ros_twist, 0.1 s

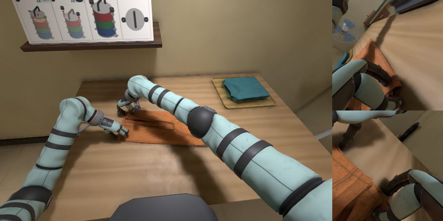R 564 147 794, -1 -7 -100, 20 98 -7, 37, tips 13 14 105, 18 63 105, 4 64 105. L 437 173 794, -1 -7 -100, 17 98 -7, 33, tips 12 -16 104, 17 -62 105, 3 -62 105. Base. Head -5 42. Camera 168 -6 1311, 61 -7 -79, -9 -100 2

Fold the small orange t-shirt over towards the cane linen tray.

right_twist: {linear: {x: 0.000, y: 0.000, z: 0.000}, angular: {x: 0.00, y: 0.00, z: 0.00}}
right_gripper: {position: 0.035}
right_thumb: {thumb_x: -0.001, thumb_y: 0.028, thumb_z: -0.001}
right_index: {index_x: -0.005, index_y: -0.028, index_z: -0.003}
right_middle: {middle_x: 0.000, middle_y: -0.015, middle_z: 0.004}
left_twist: {linear: {x: -0.006, y: -0.005, z: -0.001}, angular: {x: 0.00, y: 0.00, z: 0.00}}
left_gripper: {position: 0.030}
left_thumb: {thumb_x: 0.002, thumb_y: -0.027, thumb_z: -0.001}
left_index: {index_x: 0.000, index_y: 0.028, index_z: -0.001}
left_middle: {middle_x: 0.000, middle_y: 0.039, middle_z: 0.000}
cmd_vel: {linear: {x: 0.000, y: 0.000}, angular: {z: 0.00}}
head: {pan: 0.00, tilt: 0.00}
